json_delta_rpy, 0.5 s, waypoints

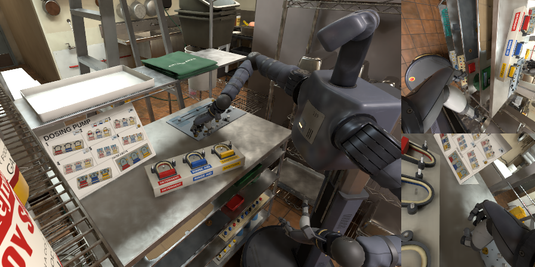R 482 -328 89, 2 -1 -100, 98 -18 2, 10, tips 17 29 106, 18 64 108, 6 43 74, -10 40 67, -21 39 59. L 193 175 102, -14 -99 -5, -51 3 86, 96, tips 15 12 123, 21 -106 124, 4 -106 125, -13 -107 122, -28 -104 102. Base. Camera 531 671 771, -4 -83 -56, -100 6 -1

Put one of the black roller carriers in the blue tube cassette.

{"right": {"position": {"x": -55.4, "y": -90.5, "z": -15.6}, "rotation": {"roll": 0.4, "pitch": 0.4, "yaw": 21.1}, "grip": 0.06, "thumb": {"thumb_x": 0.5, "thumb_y": 1.4, "thumb_z": 0.0}, "index": {"index_x": -0.4, "index_y": 0.1, "index_z": 0.1}, "middle": {"middle_x": 0.0, "middle_y": 0.1, "middle_z": 0.8}, "ring": {"ring_x": 0.0, "ring_y": -0.1, "ring_z": 0.0}, "little": {"little_x": -0.2, "little_y": -0.2, "little_z": -0.1}}, "left": {"position": {"x": 0.0, "y": 0.1, "z": -0.1}}}
